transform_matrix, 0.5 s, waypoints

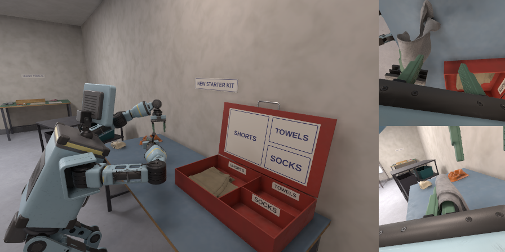R 541 72 1089, 29 96 -1, 96 -29 0, 4. L 629 71 1143, -5 -20 -98, 95 -30 1, 70. Base. Camera -8 -1190 1561, 57 78 -26, 81 -59 1
right matrix: 0.002 0.956 0.293 0.541 0.007 -0.293 0.956 0.072 1.000 0.000 -0.007 1.089; gripper: 0.004
left matrix: 0.298 0.953 -0.055 0.629 0.931 -0.303 -0.204 0.071 -0.211 0.010 -0.977 1.143; gripper: 0.070
base: 0.000 0.000 0.000

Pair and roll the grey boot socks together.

right matrix: 0.002 0.956 0.292 0.541 0.007 -0.292 0.956 0.071 1.000 0.001 -0.007 1.089; gripper: 0.000
left matrix: 0.304 0.952 -0.027 0.598 0.947 -0.305 -0.104 0.104 -0.107 0.007 -0.994 1.166; gripper: 0.073
